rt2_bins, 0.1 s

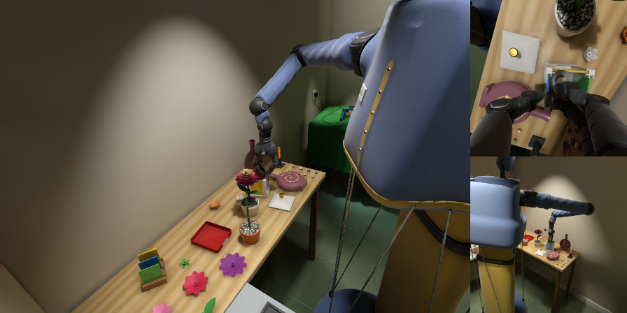R 470 -431 151, 4 -1 -100, 98 -17 4, 16, tips 0 -20 177, 15 19 178, -15 19 178. Base. Camera 415 698 883, 16 -86 -48, -99 -12 -12

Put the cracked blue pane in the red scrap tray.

0 128 128 123 128 128 128 232 128 130 128 128 127 128 128 126 128 128 128 128
